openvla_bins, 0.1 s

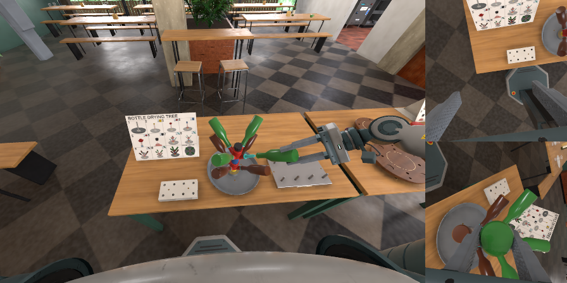R 282 54 538, -76 32 57, -53 -81 -25, 52. L -385 -163 259, 0 64 77, 100 -6 5, 128. Base. Camera 818, 0 -64 -77

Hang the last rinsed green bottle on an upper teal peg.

125 128 133 128 128 128 75 128 128 128 128 128 128 255 128 128 128
